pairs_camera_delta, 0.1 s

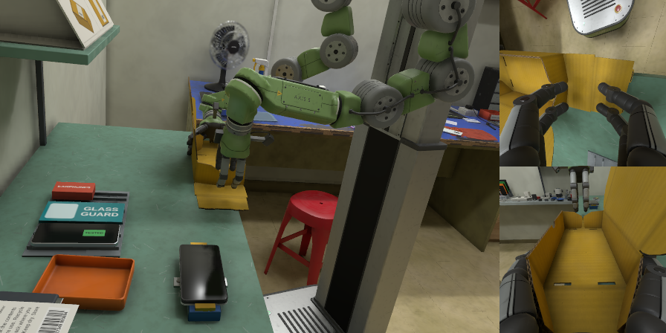R -107 -52 1325, 11 65 -76, -98 -7 -20, 126, tips 18 -74 146, 18 80 142, -18 76 144, -18 -72 146. L -58 20 1077, -21 72 66, 10 69 -72, 45, tips 18 30 147, 18 -30 146, -18 -31 146, -18 30 147. Base. Camera 1336, 13 -92 -38

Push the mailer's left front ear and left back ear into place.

R: position x=+0 y=+1 z=+0 rotation rx=+0.2 ry=+0.1 rz=-0.2 grip=-3 thumb thumb_x=+0 thumb_y=+12 thumb_z=+4 index index_x=+0 index_y=-14 index_z=+5 middle middle_x=+0 middle_y=-24 middle_z=+7 ring ring_x=+0 ring_y=+18 ring_z=+4 | L: position x=-1 y=+2 z=+2 rotation rx=+0.3 ry=+0.1 rz=-0.1 grip=+1 thumb thumb_x=+0 thumb_y=+0 thumb_z=+0 index index_x=+0 index_y=+0 index_z=+0 middle middle_x=+0 middle_y=+0 middle_z=+0 ring ring_x=+0 ring_y=+0 ring_z=-1 | base forward=+0 left=+0 turn_left=+0.0
